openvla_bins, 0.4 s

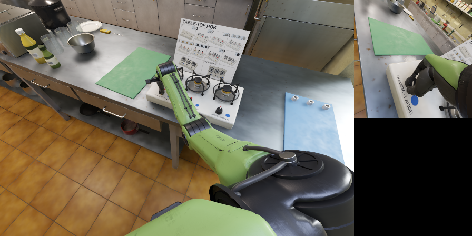R -85 -153 822, 0 58 81, -29 -78 56, 16, tips 15 25 124, 15 68 125, 6 45 63, -10 42 56. Base. Head -26 54. Camera 672, 0 -58 -81

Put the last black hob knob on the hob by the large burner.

128 130 130 128 128 128 2 128 128 128 128 128 128 128 128 128 128 128 128 128 128 128 128 128
